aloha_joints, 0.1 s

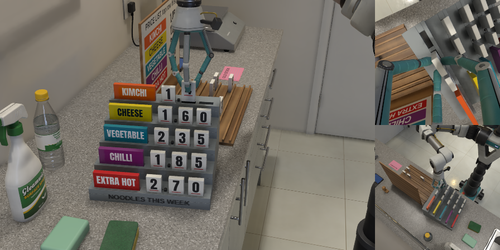R joints 110 49 -94 116 108 -90 30, 511 -161 209, -2 7 -100, 79 61 3, 16, tips 0 -16 200, 12 6 201, -13 7 199. Torso joints 404. Base. Camera 227 921 728, 22 -84 -49, -97 -26 0
[1.914, 0.847, -1.636, 2.031, 1.885, -1.577, 0.531, 0.09, 0.000, -0.016, 0.200, 0.012, 0.006, 0.201, -0.013, 0.007, 0.199, 0.404, 0.000, 0.000, 0.000]

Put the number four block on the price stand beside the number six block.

[1.907, 0.848, -1.639, 2.034, 1.878, -1.571, 0.532, 0.01, 0.000, -0.014, 0.199, 0.004, 0.001, 0.198, -0.009, 0.008, 0.198, 0.404, 0.000, 0.000, 0.000]
